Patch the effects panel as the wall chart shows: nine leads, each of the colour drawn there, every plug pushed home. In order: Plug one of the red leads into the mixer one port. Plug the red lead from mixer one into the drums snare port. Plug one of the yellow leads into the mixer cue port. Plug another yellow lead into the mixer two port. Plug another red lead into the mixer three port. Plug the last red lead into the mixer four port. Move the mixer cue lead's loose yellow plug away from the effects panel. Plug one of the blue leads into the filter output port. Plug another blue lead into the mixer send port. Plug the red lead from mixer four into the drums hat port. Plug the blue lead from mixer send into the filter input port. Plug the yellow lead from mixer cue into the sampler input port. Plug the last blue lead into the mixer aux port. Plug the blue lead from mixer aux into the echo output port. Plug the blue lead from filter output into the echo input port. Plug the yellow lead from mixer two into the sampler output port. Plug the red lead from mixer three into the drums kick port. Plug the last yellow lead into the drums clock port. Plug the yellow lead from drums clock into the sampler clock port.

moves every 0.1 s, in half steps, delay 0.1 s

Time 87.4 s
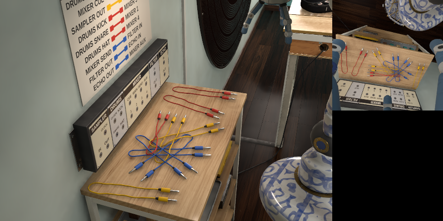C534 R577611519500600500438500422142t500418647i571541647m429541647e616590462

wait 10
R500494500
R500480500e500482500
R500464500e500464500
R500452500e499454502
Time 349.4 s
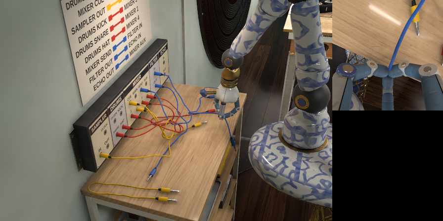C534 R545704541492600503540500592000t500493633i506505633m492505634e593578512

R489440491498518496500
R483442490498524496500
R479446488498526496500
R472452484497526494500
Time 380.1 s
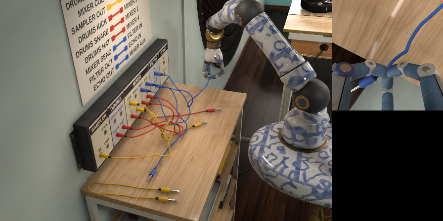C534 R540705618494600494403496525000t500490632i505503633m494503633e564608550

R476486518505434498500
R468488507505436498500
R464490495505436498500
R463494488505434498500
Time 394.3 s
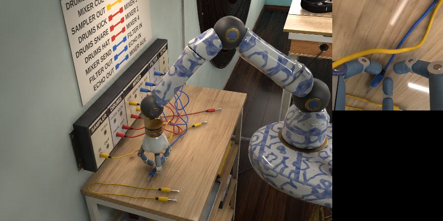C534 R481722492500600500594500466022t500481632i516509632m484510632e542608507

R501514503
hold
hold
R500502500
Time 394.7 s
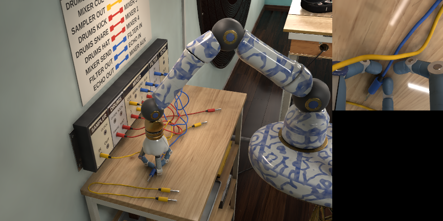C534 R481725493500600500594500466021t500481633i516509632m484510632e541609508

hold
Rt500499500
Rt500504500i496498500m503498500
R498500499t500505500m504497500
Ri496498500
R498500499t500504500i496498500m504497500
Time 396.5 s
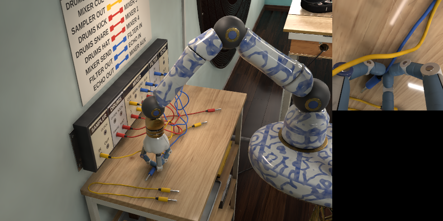C534 R482722492500600500594500466003t500487634i509505633m496503635e543606507

R536480486
R529488489
R518492492
hold
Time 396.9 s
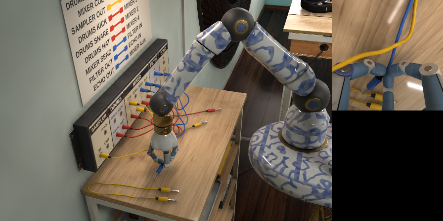C534 R489717489499600500594501466001t500489633i508504633m496504633e547601506

hold
hold
hold
hold
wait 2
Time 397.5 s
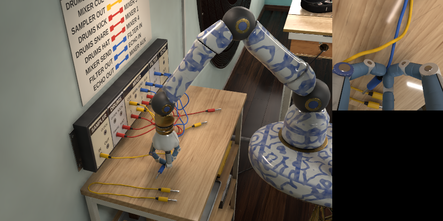C534 R490717489500600500594500466001t500489633i508504633m496504633e548600506

hold
hold
hold
hold
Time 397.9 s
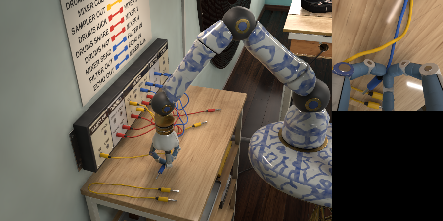C534 R490717489500600500594500466001t500489633i508504633m496504633e548600506

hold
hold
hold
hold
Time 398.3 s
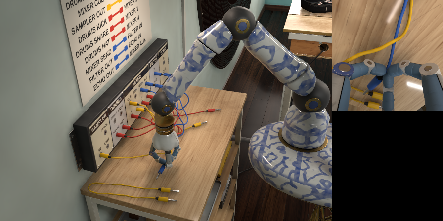C534 R490717489500600500594500466001t500489633i508504633m496504633e548600506

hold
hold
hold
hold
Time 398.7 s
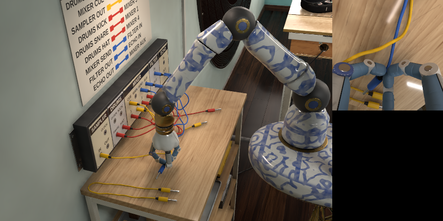C534 R490717489500600500594500466001t500489633i508504633m496504633e548600506

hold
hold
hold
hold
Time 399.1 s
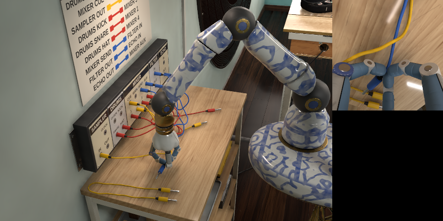C534 R490717489500600500594500466001t500489633i508504633m496504633e548600506

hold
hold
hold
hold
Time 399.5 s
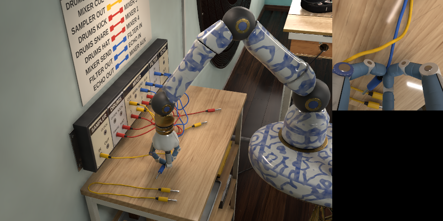C534 R490717489500600500594500466001t500489633i508504633m496504633e548600506

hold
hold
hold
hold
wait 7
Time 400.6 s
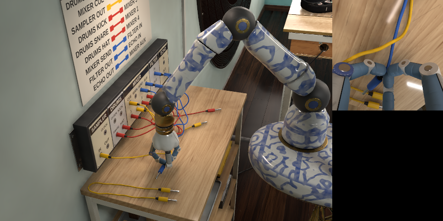C534 R490717489500600500594500466001t500489633i508504633m496504633e548600506

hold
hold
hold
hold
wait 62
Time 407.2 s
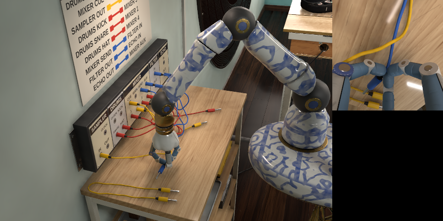C534 R490717489500600500594500466001t500489633i508503632m496504633e548600506

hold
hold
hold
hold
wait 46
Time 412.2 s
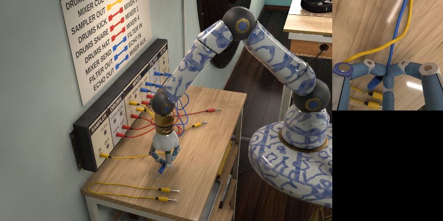C534 R490717489500600500594500466001t500489633i508503632m497504633e548600506

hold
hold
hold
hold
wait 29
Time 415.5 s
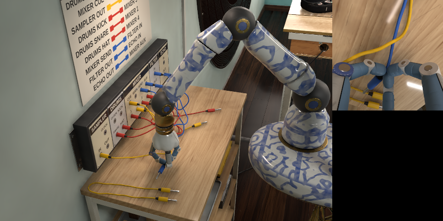C534 R490717489500600500594500466001t500489633i508503632m497504633e548600506

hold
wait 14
R507500499
R517498498
R529494493
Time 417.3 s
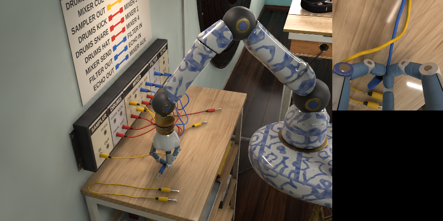C534 R491717489500600500594500466001t500488633i508503632m497504633e548600506

R539492492500502500500
R548488493500504500500
R556484495500508500500
R556476499498512499500
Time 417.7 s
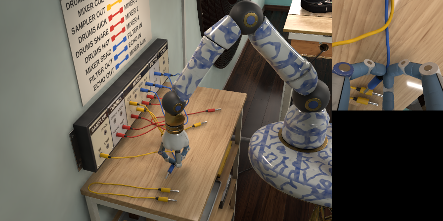C534 R499715488499600500593501464001t500488633i508503632m497504633e553596505

R555472504498516499500
R553466512498520499500t500506496i494498496m505495495
R549460519498524499500t500507496i493497496m506495495
R542454526497528501500t500507495i492497495m507494494
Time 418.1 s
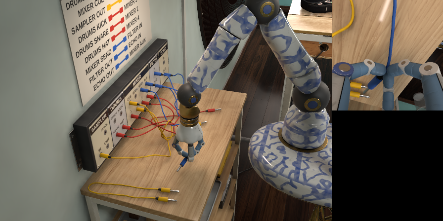C534 R511709489499600499588501453001t500489633i508503632m497503633e563588505

R536448534497530501500t500508495i491496494m508494493
R532444541497534501500i490496493m509493492
R528442548497536501500t500508494
R524440555497538501500
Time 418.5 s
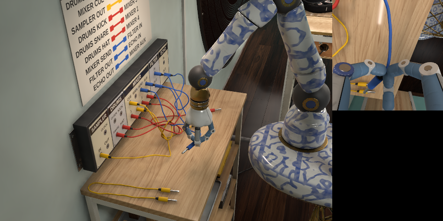C534 R518698496496600497575501434000t500489633i508503632m497504633e578581505

R521438560499538502500
R520438566499536502500
R518438570499536502500
R515440575499536502500
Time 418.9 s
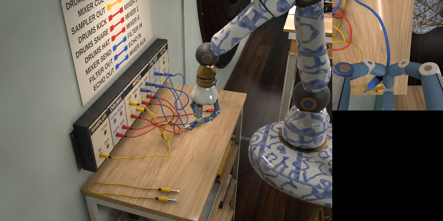C534 R522685509494600497555501416000t500489633i508503632m497504632e591577503

R515440580499538502500
R517444583499538502500
R518448586501538503500
R519456589501536503500
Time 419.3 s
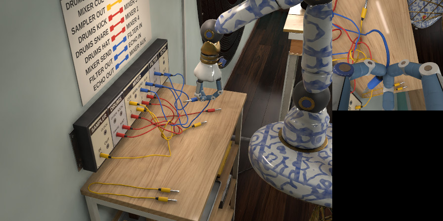C534 R526673526491600497530500405000t500489633i508503632m497503632e600576502

R518460591501536503500
R517464595501536503500
R517470595501536503500
R517478595502534501500
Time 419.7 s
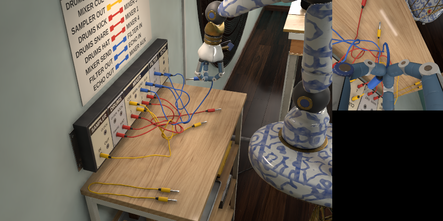C534 R529665545488599500504500400000t500489633i508503632m497503632e601576503

R515486596502530501500
R513492595503526502500
R508498594503522502500
R503504592502518501500
